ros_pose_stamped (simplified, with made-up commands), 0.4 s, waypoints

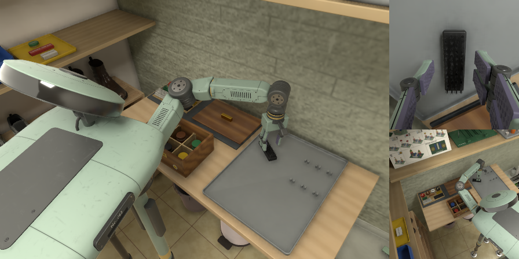R 605 -393 73, 0 0 -100, -60 80 0, 52. Base. Camera -162 -470 864, 64 35 -69, 41 -91 -8
pose: {position: {x: 0.6049, y: -0.3927, z: 0.0730}, orientation: {x: -0.314, y: 0.949, z: 0.001, w: 0.002}}
gripper: {position: 0.0521}
base: {forward: 0.0000, left: 0.0000, turn_left: 0.000}

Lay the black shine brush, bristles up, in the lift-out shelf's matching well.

pose: {position: {x: 0.6050, y: -0.3919, z: 0.0296}, orientation: {x: -0.315, y: 0.949, z: 0.000, w: 0.002}}
